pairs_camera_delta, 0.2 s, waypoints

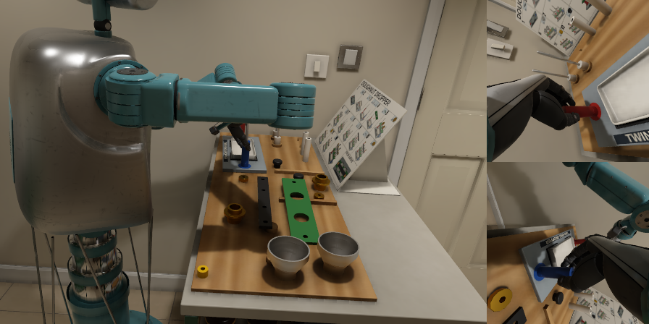R 5 -52 1191, 40 76 51, -32 -41 85, 17, tips 12 30 124, 22 62 126, 4 62 125. L -1 -153 1414, -23 64 74, -92 11 -38, 15, tips 17 -31 124, 23 -60 125, 4 -62 126. Base. Camera 532, 7 -91 -41

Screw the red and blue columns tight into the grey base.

R: position x=+0 y=+0 z=+0 rotation rx=-0.5 ry=+6.4 rz=+2.9 grip=-15 thumb thumb_x=+7 thumb_y=+26 thumb_z=-10 index index_x=-2 index_y=-20 index_z=-8 middle middle_x=+1 middle_y=-9 middle_z=-4 | L: position x=-1 y=-1 z=+3 rotation rx=+0.2 ry=+0.1 rz=+0.1 grip=-15 thumb thumb_x=-9 thumb_y=-23 thumb_z=-9 index index_x=-2 index_y=+13 index_z=-5 middle middle_x=+1 middle_y=+12 middle_z=-6 | base forward=+0 left=+0 turn_left=+0.0
